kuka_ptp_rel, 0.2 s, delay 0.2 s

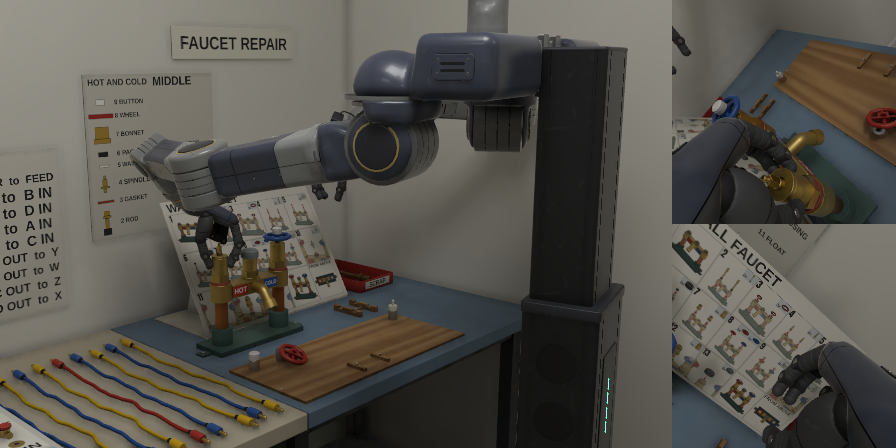R joints 73 94 -86 111 67 -67 51, 490 -304 1092, 0 0 -100, 99 -13 0, 28, tips 15 25 124, 23 68 125, 6 68 125, -10 40 66, -21 39 59. L joints 3 80 -78 33 111 -89 -93, 559 -7 999, 0 0 -100, 51 86 0, 24, tips 15 -27 124, 24 -66 125, 6 -66 125, -10 -43 56, -22 -42 51. Torso joints 650. Base. Camera -394 1158 1380, 50 -84 -20, -86 -51 0

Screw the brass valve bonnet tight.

R: PTP_REL {A1 0.12, A2 -0.03, A3 0.01, A4 -0.03, A5 0.06, A6 0.07, A7 -0.14}
L: PTP_REL {A1 8.20, A2 -1.46, A3 -2.17, A4 15.42, A5 -6.32, A6 13.91, A7 24.54}
L: GRIP(30.9)
L: SET_thumb({thumb_x -0.2, thumb_y 3.2, thumb_z 0.3})
L: SET_index({index_x 0.4, index_y -3.4, index_z 0.3})
L: SET_middle({middle_x 0.0, middle_y -3.3, middle_z 0.4})
